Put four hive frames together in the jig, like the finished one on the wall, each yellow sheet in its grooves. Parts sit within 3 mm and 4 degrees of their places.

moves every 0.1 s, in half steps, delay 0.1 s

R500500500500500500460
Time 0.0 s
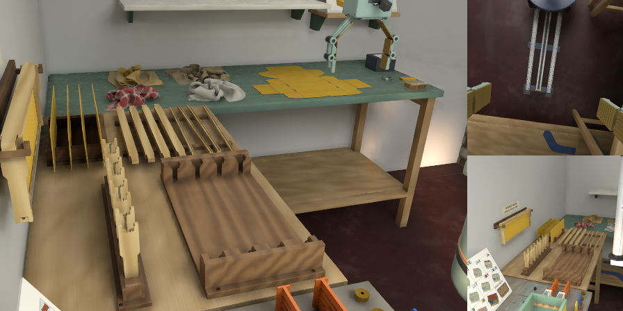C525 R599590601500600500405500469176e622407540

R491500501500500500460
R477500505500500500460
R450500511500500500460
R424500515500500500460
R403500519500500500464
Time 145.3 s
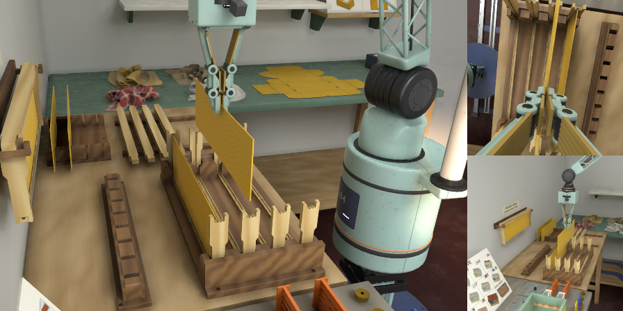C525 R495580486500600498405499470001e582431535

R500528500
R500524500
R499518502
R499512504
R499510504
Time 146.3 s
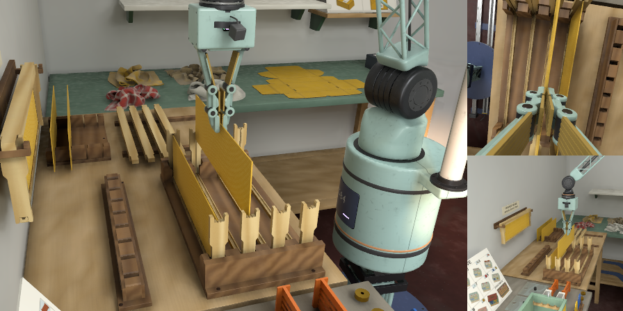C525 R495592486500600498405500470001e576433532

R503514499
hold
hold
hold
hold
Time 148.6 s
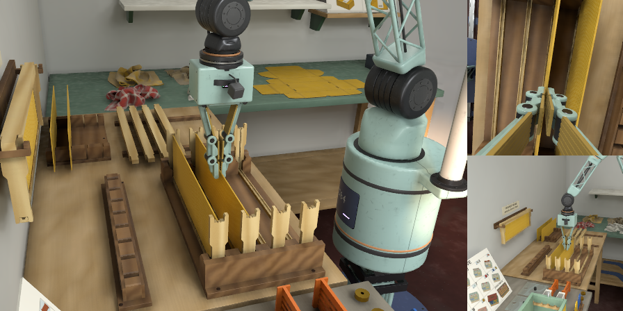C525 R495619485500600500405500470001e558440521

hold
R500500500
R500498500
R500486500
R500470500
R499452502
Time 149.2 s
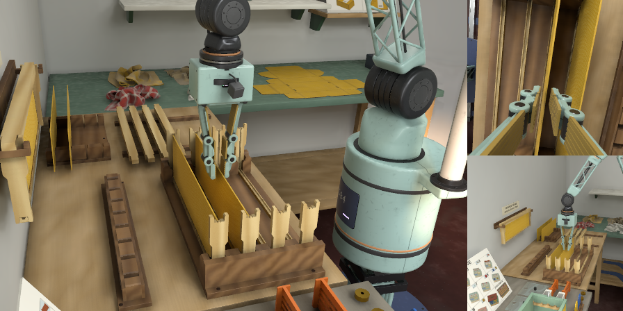C525 R495618485500600500405500470018e559440521

R494440504
R477442520
R456450538
R434462556
R422472567501500498506
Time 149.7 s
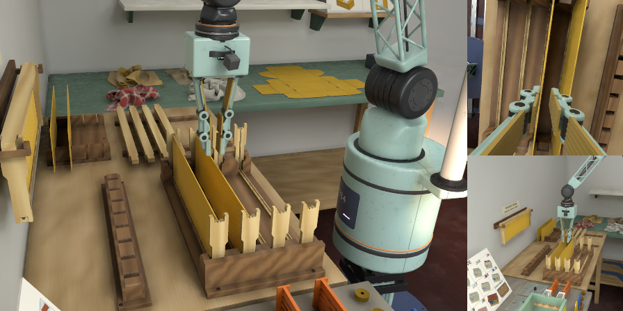C525 R491604489499600499405499470018e566436528

R414482573
R411490574
R413492575
R411496574
R413498575
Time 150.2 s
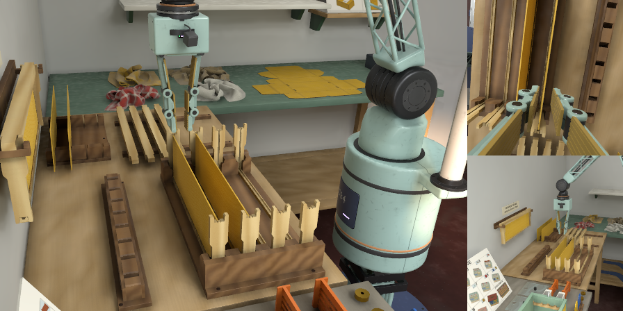C525 R470599507501600498405501469024e556439535

R413500575
R412500577
R413502575
R413506575
R413506575
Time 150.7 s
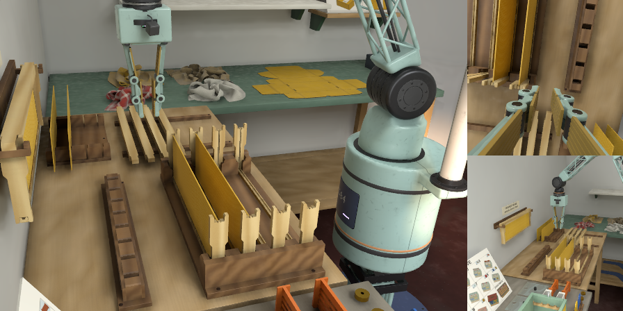C525 R448598527502600498405501470024e542444543

R412506577
R413506575
R411508574
R411508574
R412508577
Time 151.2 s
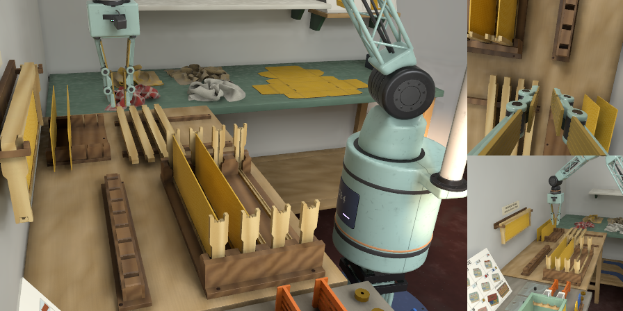C525 R426599547502600498405501469024e526453551

R413508575
R411512574
R413512575
R412514577
R412516577
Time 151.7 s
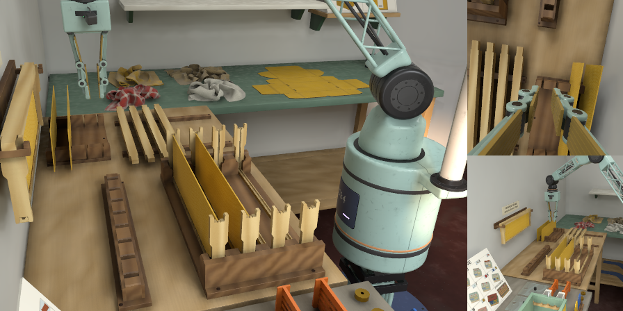C525 R404600566502600499405501470024e509466560

R411518574
R414522573
R419526569
R430532560
R453532542
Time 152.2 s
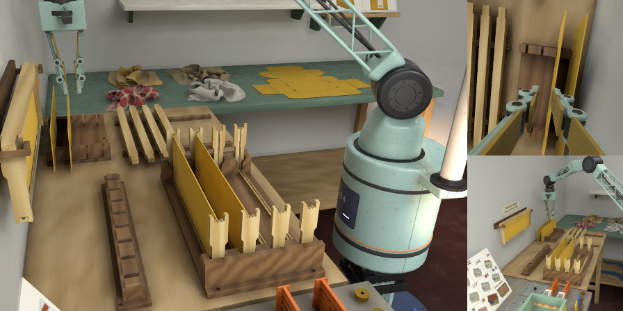C525 R383604585502600499405501469024e493484571

R472530522
R489518509
hold
hold
hold
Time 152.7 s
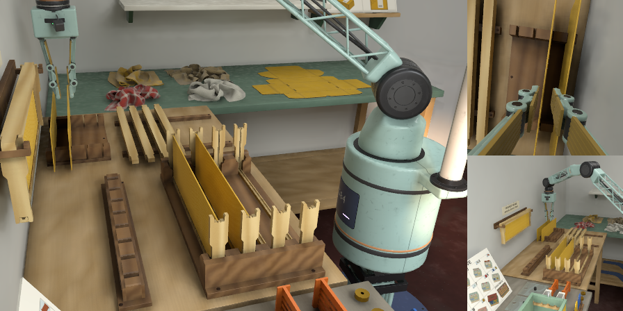C525 R376610591501600499405501470024e487492574

R500512500
R500524500
R499538502
R499544502
R500540500
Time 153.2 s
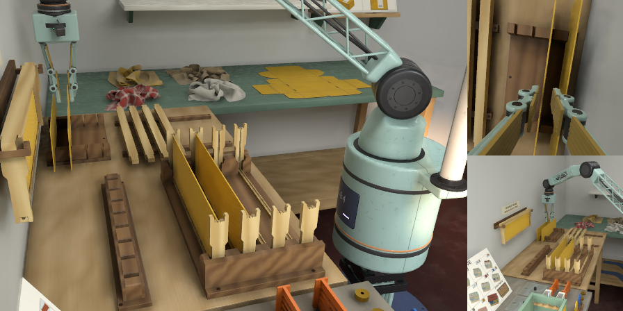C525 R376614591500600500405500470024e486493574

R500530500
R500516500
R500508500502500501476
R500504500
hold
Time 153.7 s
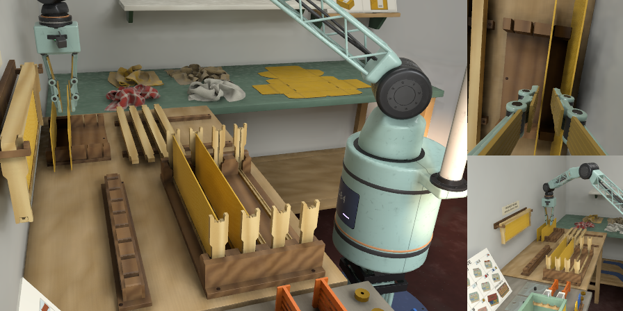C525 R376621591500600500405500470024e485495574

R500502500
hold
hold
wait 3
R500486500
R500468500
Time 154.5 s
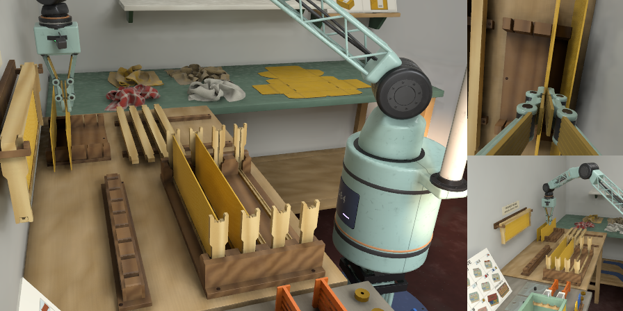C525 R376621591500600500405500470001e485495574

R500438500
R502420501
R508416496
R516428488
R539440470
